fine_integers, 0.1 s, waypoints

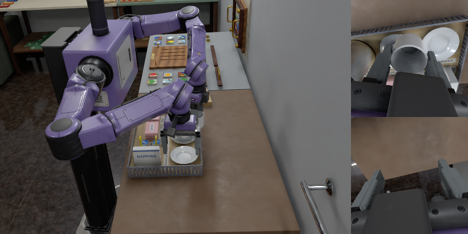R 382 -332 227, 0 0 -100, 100 3 0, 94. L 410 -57 174, 0 0 -100, -21 -98 0, 57. Base. Camera 512 -1193 937, -14 82 -56, 99 13 -5
38151,-33176,22749,-21849,-22533,15,9400,41010,-5715,17384,-31207,3326,8,5714,0,0,0

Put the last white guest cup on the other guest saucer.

38167,-33151,22742,-21825,-22480,-85,9400,39432,-8788,18141,-31422,1117,-41,5075,-18,0,12
